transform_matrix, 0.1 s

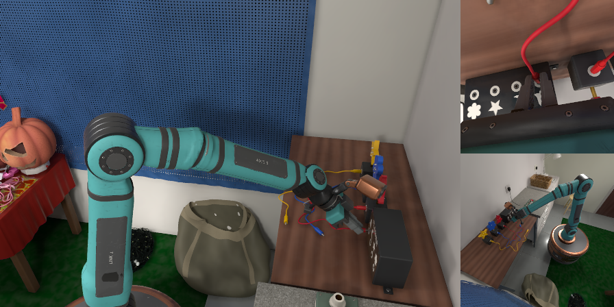R 822 -12 48, 65 -31 -69, 43 90 0, 12. Base. Camera 287 -709 873, 18 81 -56, 97 -23 -3
matrix: -0.623 0.435 0.650 0.822 0.302 0.900 -0.313 -0.012 -0.721 0.001 -0.693 0.048; gripper: 0.012
base: 0.000 0.000 0.000

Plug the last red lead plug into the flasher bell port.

matrix: -0.619 0.435 0.654 0.830 0.301 0.901 -0.314 -0.016 -0.726 0.003 -0.688 0.048; gripper: 0.000
